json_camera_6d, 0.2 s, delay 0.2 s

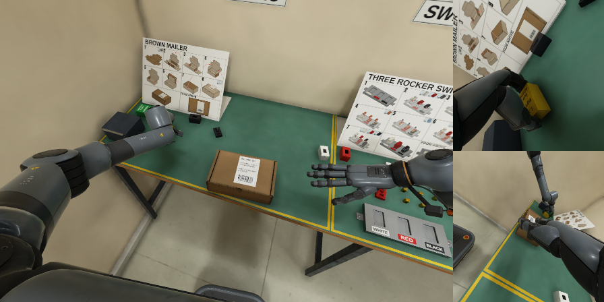R 336 125 600, -14 58 80, -93 -34 9, 47, tips 71 87 86, 33 144 96, 6 157 97, -22 148 93. L -275 -91 917, -40 50 77, -18 78 -60, 65, tips 17 -6 124, 27 -88 125, 6 -88 125, -13 -42 57. Base. Head 10 52. Camera 1514, 0 -62 -79
{"right": {"position": [0.336, 0.125, 0.600], "rotation": [-0.327, 0.738, -0.591, -0.935, -0.344, 0.087], "gripper": 0.047, "thumb": [0.071, 0.087, 0.086], "index": [0.033, 0.144, 0.096], "middle": [0.006, 0.157, 0.097], "ring": [-0.022, 0.148, 0.093]}, "left": {"position": [-0.275, -0.091, 0.917], "rotation": [0.898, 0.380, 0.222, -0.180, 0.777, -0.604], "gripper": 0.065, "thumb": [0.017, -0.006, 0.124], "index": [0.027, -0.088, 0.125], "middle": [0.006, -0.088, 0.125], "ring": [-0.013, -0.042, 0.057]}, "base": [0.000, 0.000, 0.000], "head": [0.175, 0.907]}

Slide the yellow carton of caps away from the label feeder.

{"right": {"position": [0.335, 0.126, 0.599], "rotation": [-0.327, 0.738, -0.590, -0.935, -0.344, 0.087], "gripper": 0.046, "thumb": [0.071, 0.088, 0.086], "index": [0.034, 0.146, 0.092], "middle": [0.006, 0.156, 0.098], "ring": [-0.022, 0.147, 0.093]}, "left": {"position": [-0.283, -0.072, 0.897], "rotation": [0.865, 0.480, 0.146, -0.318, 0.749, -0.581], "gripper": 0.050, "thumb": [0.017, -0.017, 0.124], "index": [0.027, -0.083, 0.125], "middle": [0.006, -0.081, 0.123], "ring": [-0.013, -0.041, 0.057]}, "base": [0.000, 0.000, 0.000], "head": [0.175, 0.906]}
